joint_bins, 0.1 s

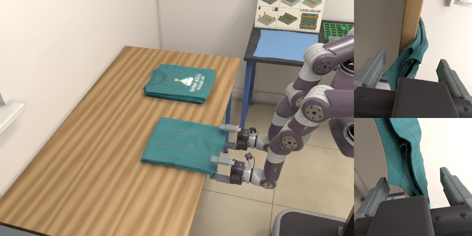R joints -19 112 39 20 20 -83 -94, 536 -102 0, 100 0 1, -1 1 100, 94. L joints -19 109 40 26 19 -86 89, 529 102 3, 100 0 0, 0 1 100, 94. Torso joints 834. Base. Camera 351 1050 1090, 25 -72 -65, -96 -29 -4

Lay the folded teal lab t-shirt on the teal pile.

128 128 128 128 128 128 128 255 128 128 128 128 128 128 128 255 128 128 128 128
